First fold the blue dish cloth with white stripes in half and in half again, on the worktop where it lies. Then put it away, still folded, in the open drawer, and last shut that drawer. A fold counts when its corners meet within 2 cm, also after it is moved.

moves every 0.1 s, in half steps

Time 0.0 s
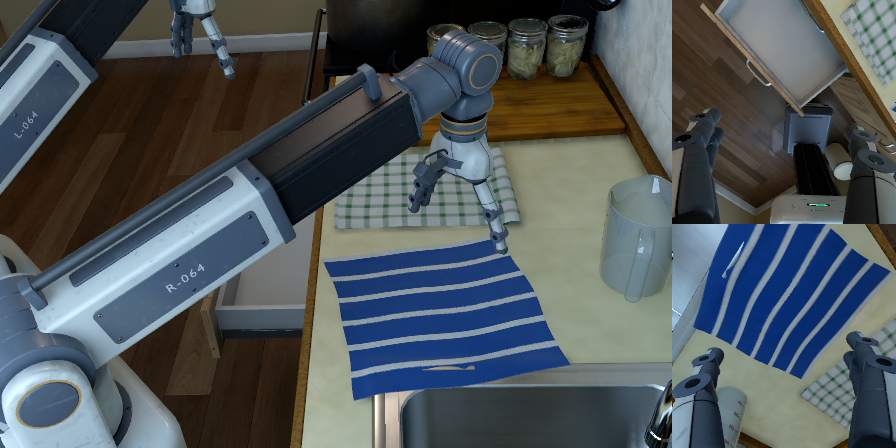C538 R531655450500600500432500573126t500425646i512574647m488574647e510601437 L430631546500600500568501426126t500575645i512426647m488426647e416580528

R498498499t500501500i500499500m500499500 L499498497t500499500i500501500m500501500
R501500498500502500500t500509500i500491500m500491500 L508504484500502500500t500491500i500509500m500509500
R507504498500506500500t500512500i500488500m500488500 L524514461501508498500t500488500i500512500m500512500
R513510498500510500500t500511500i500489500m500489500 L540524438501512498500t500489500i500511500m500511500
R515514499500514500500t500508499i500490499m500490499 L550530422500516500500t500492500i500511500m500511500
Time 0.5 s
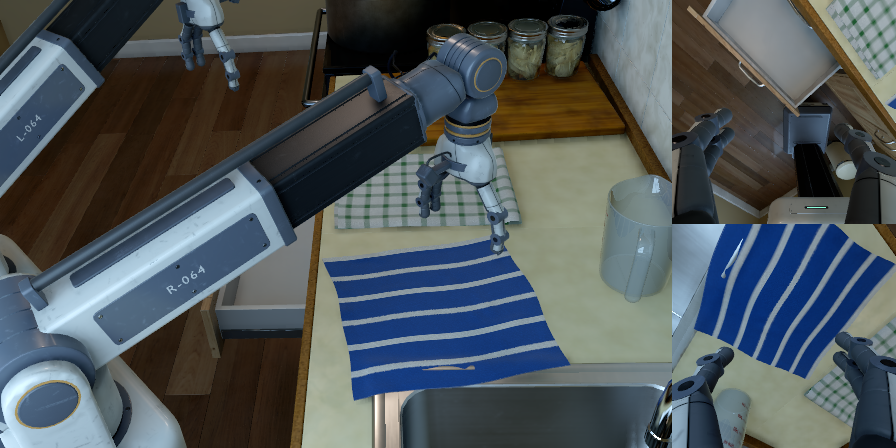C538 R533656450500600500436500576106t500438646i512561647m488561647e511602438 L436635538500600501563500423107t500563646i512439647m488439647e419583522

R516514497500516500500t500506500i500489500m500489500 L555534413499516502500t500493500i500511500m500511500
R516514497500516500500t500506500i500489500m500489500 L555534411500518500500t500494500i500511500m500511500
R518514498500514500500t500506500i500488500m500488500 L555536411500516500500t500494500i500511500m500511500
R517514499500514500500t500507500i500489500m500489500 L555536413498516499500t500494500i500511500m500511500
R517516499501516498500t500508500i500489500m500489500 L557534414498518499500t500493500i500511500m500511500
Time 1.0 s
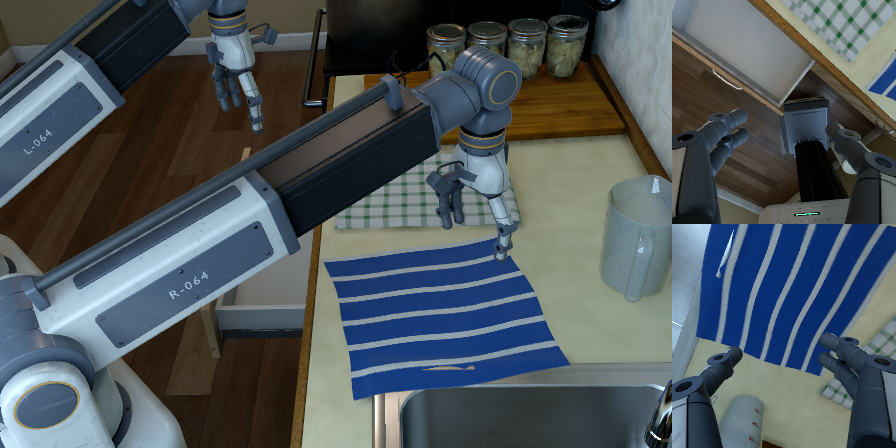C538 R537660450500600500445500584083t500446646i512546647m488546647e516605438 L448643518499600501553501415084t500554646i512454647m488454647e430591503

R517516499501516498500t500508500i500488500m500488500 L557534414499518497500t500492500i500511500m500511500
R515514499500516500500t500509500i500488500m500488500 L557534412501518498500t500491500i500512500m500512500
R517514499500514500500t500509500i500489500m500489500 L555534411500516500500t500491500i500512500m500512500
R517514499500514500500t500509500i500495500m500495500 L555536413500516500500t500491500i500505500m500505500
R518516498500516500500t500511500i500496500m500496500 L555536413498516499500t500491500i500505500m500505500
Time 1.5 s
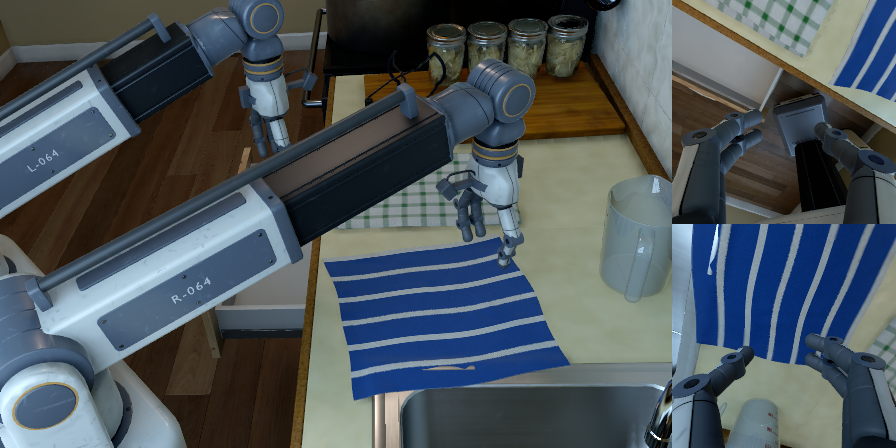C538 R542665450500600500458500591053t500460646i512530647m488530647e520609438 L464654494499600501538501407054t500540646i512469647m488469647e441599485

R516514497500516500500t500512500 L555536413498518499500t500489500
R516514497500516500500t500504499i500494499m500494499 L557534414498518499500t500496499i500505499m500505499
R517514499501514498500t500514496i500486497m500486497 L557534414499518497500t500485496i500513497m500513497
R517514499501514498500t500505499i500496499m500496499 L557534414499516497500t500497499i500502499m500502499
R517514499500516500500t500501501i500504501m500504501 L555534413501516498500t500487497i500507498m500507498
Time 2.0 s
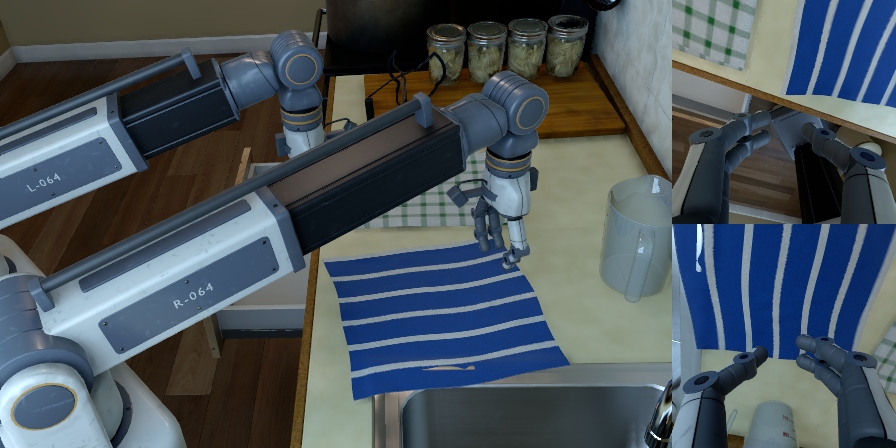C538 R547669450500600500471500596030t500474644i512521645m488521645e524612438 L479663472500600501524501403033t500527644i512478645m488478645e453607468

R515514499500516500500 L555534413500518500500t500502501i500494501m500494501
R515514499500516500500i500505501m500505501 L555534413498518499500
R515514499500514500500 L555534413498516499500
R515512501500512500500 L550532422499514497500t500503501i500497501m500497501
R511510499500510500500 L544526432501514498500
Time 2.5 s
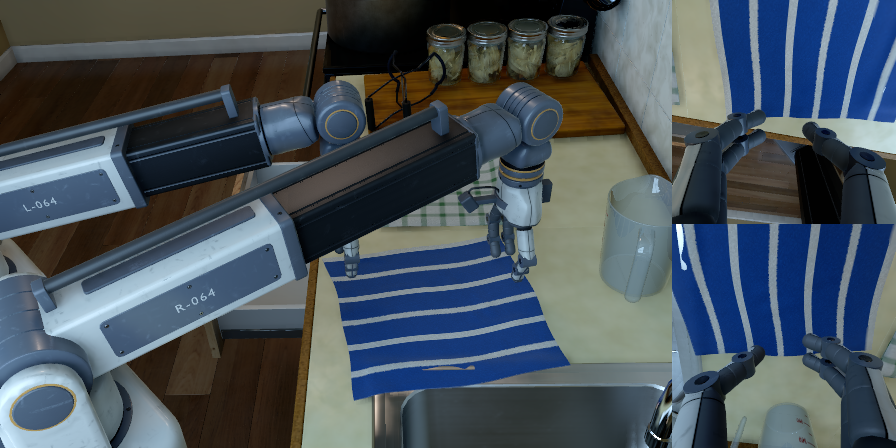C538 R551674450500600500483500598040t500471646i512528647m488528647e529616438 L492673451500600501510501400039t500529645i512473646m488473646e466614450

R506504500501508498500 L527516456
L511506479500504500500
hold
hold
hold
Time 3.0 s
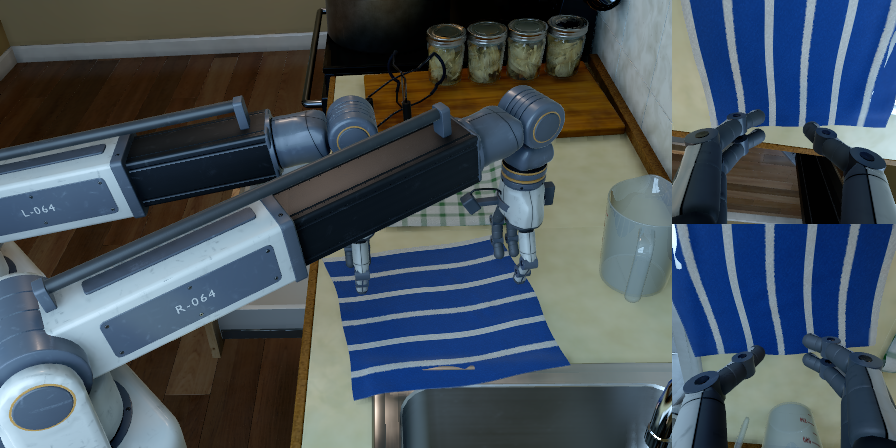C538 R552674450500600500485500599040t500471646i512528647m488528647e529617438 L495674446500600501506501400040t500529645i512472647m488472647e470616445

hold
hold
R496494499 L496494501
hold
hold
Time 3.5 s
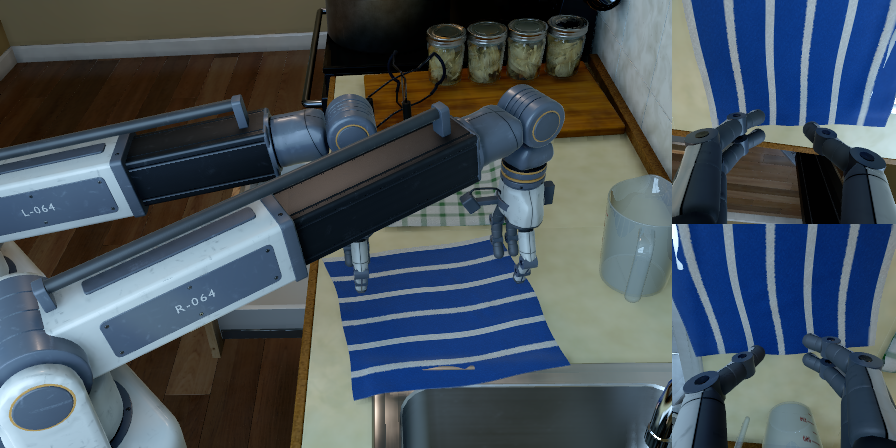C538 R552674450500600500485500599040t500471646i512528647m488528647e529616438 L495674447500600501507501400040t500529645i512472647m488472647e469616446

hold
R502516501500498500500 L498516487498498499500
R506538502 L500538475498496499500
R508550501499496502500 L502552469498496499500
R508548501 L503552473498496499500
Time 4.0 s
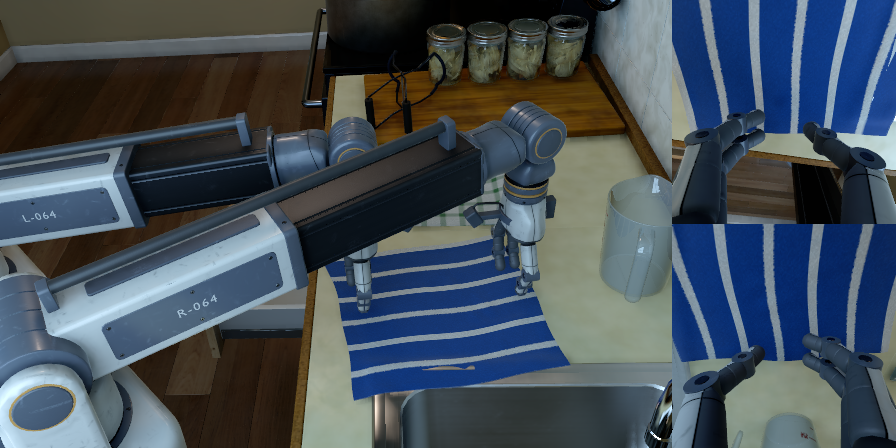C538 R553680450500600500484500599040t500471646i512528647m488528647e531622438 L495680443500600500508500400040t500529645i512472647m488472647e470621443

R504542501 L500546481
R500534500 L499538491
R496518499 L499522497
hold
hold
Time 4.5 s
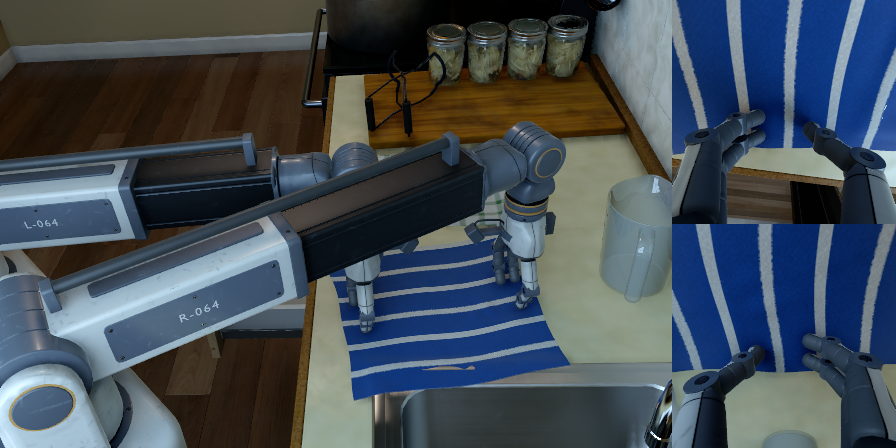C538 R554688450499600500483500599040t500471646i512528647m488528647e531628439 L496689440500600499509499400040t500529645i512472647m488472647e470628441

hold
hold
R498500499 L497498501
R498502499 L498502499
R498504499 L498504499
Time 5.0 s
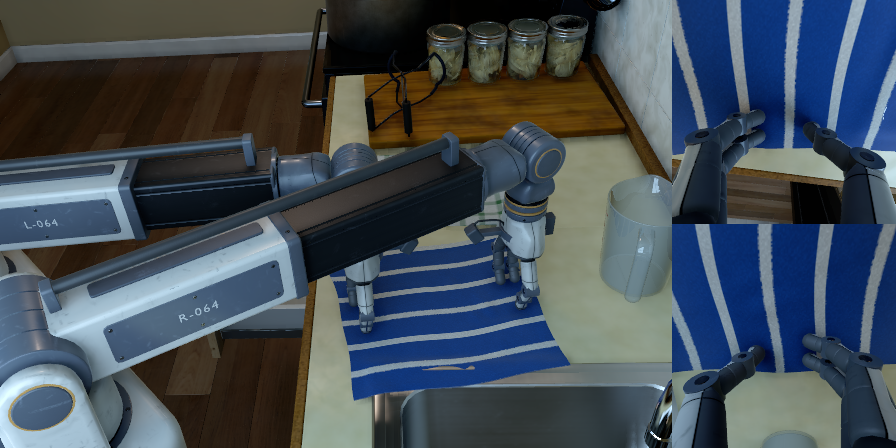C538 R554688450499600500483500599040t500471646i512528647m488528646e531628438 L496689440500600499509499400040t500529645i512472647m488472647e470628441

L498504499
R498504499m500501500 L498504499
L498504499500500500500
hold
Ri500501500
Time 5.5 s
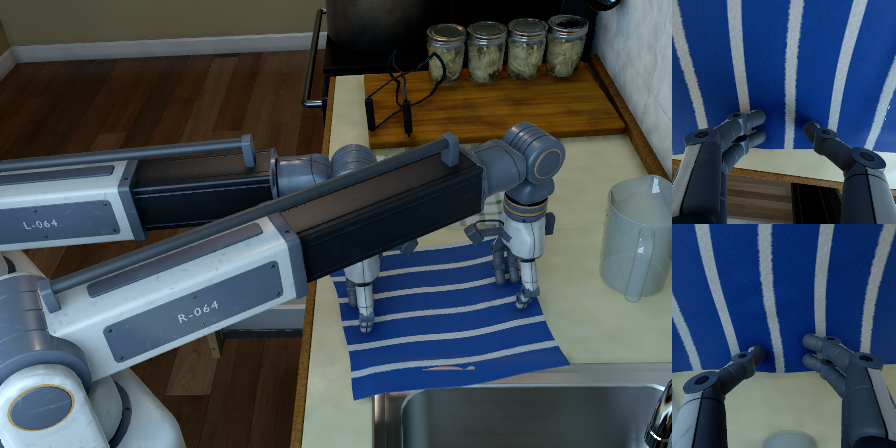C538 R554688450500600500483500599040t500471646i512528647m488528646e531629438 L496689441500600500509500400040t500529645i512472646m488472646e470629441

hold
Lm500499500
hold
Rm500501501
Li500499500
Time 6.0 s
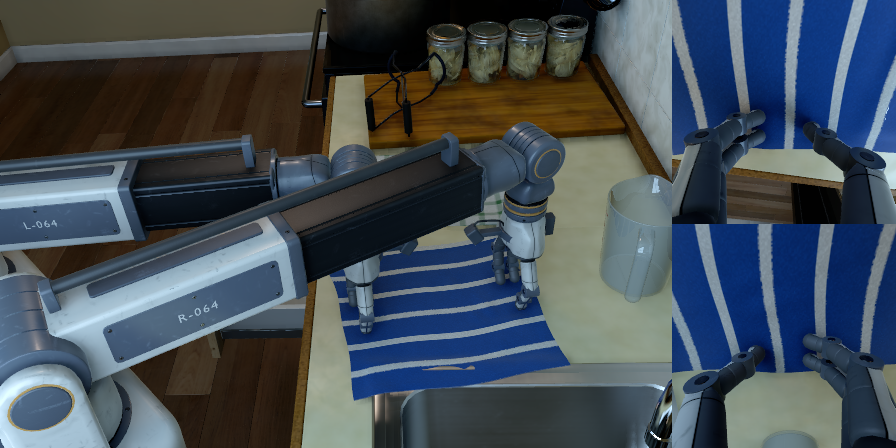C538 R554688450500600500483500599040t500471646i512528646m488528646e531629438 L496689441500600500509500400040t500529645i512472646m488472646e470629441

Rt500503499i500498500m500499500 Lt500497500i500502500m500501500
Rt500510498i500493499m500493499 L499502497t500491498i500507499m500507499
R499504497502500501500t500517495i500488497m500488497 L499502497499498502500t500484495i500512497m500512497
Rt500517495i500487497m500487497 L497502495502498501500t500484495i500514497m500514497
R499502496t500513495i500488497m500489497 L497502495502500501500t500487496i500512497m500511497
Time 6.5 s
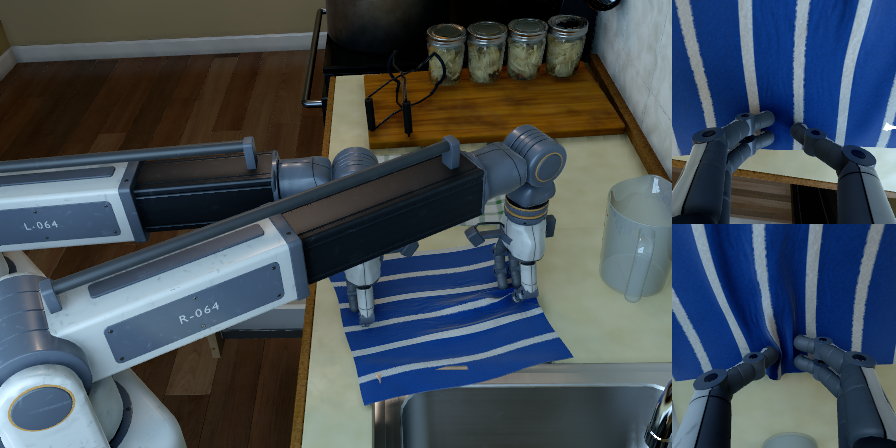C538 R554689450499600501483499599012t500488641i512517644m488517644e531629438 L496690440500600501510501401012t500513641i512484644m488484644e470629440

R499500497502500501500t500508498i500491499m500492499 L497500495502500501500t500492498i500509499m500508499
R499500497t500506499i500493499m500493499 L499498497502500501500t500509505i500494503m500494503
R499500496503500499500t500503500m500495500 L499500497504500499500t500505504i500496503m500497503
R497500497503500499500t500504500i500496500m500495500 L499502497t500498501i500501501m500502501
R497502497504500501500t500501501i500498501m500498501 L499506497504500501500t500489496i500508498m500508498
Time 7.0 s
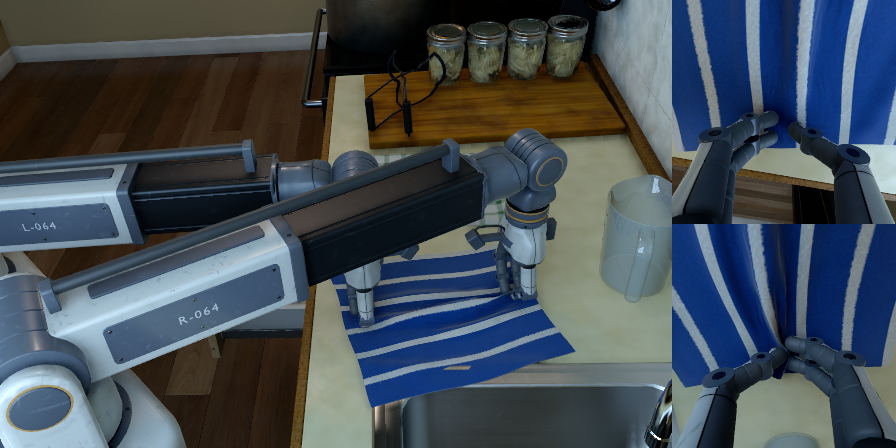C538 R554689449500600503483497599000t500494640i512509643m488508643e531629436 L496690439500600503510503401007t500511643i512487645m488487645e470629438

R499502497504500501500t500504499i500495499m500496499 L499504497504500501500t500489495i500509497m500509497
R499504496504500501500t500504500m500497500 L499502496504500501500t500491497i500508498m500508498
R499504496504500501500t500506498i500494498m500495499 L499502496504500499500i500505499m500506499
R499504496504500501500t500506498 Lt500496499i500504499m500505499
Rt500507497i500493498m500493498 L499502497502500501500t500495499i500505499m500506499
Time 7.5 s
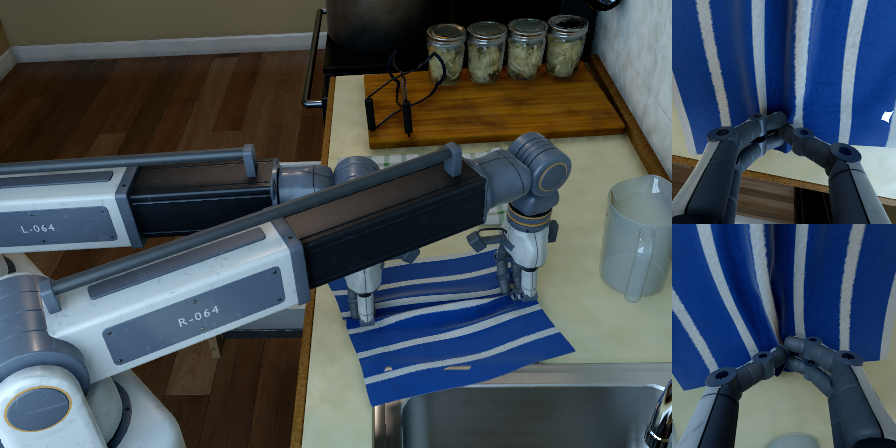C538 R554689449499600507483493598000t500495641i512509644m488508643e532629434 L496690439499600507510507401000t500503640i512494643m488493643e471630436

R499504496502500501500 L499504497502500501500
Ri500492498 Lt500495498i500505499
Rt500507497 Lt500494497m500507498
R500504500m500493498 L499504497i500505498
Ri500492497
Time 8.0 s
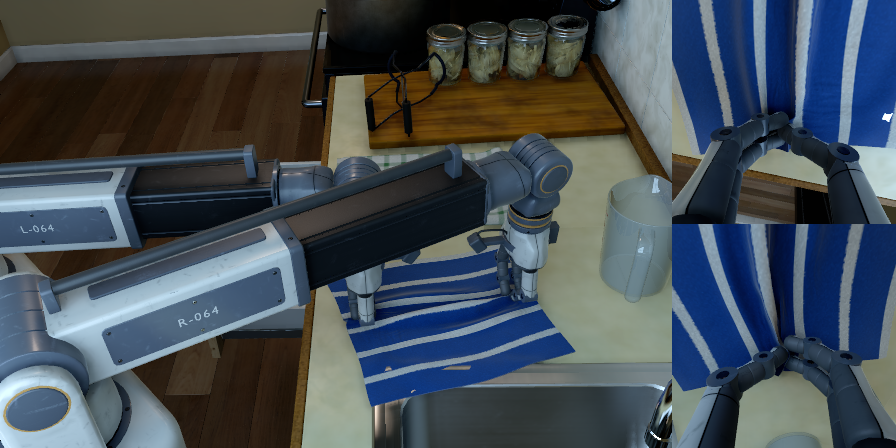C538 R554689448498600508483492598000t500495641i512508644m488508644e532629433 L496690439499600508510508401000t500502640i512496643m488495643e471630436

Rt500508497 Li500505498
Lt500493497
Ri500491497m500492497
R500504500t500508496
L499504497m500507498
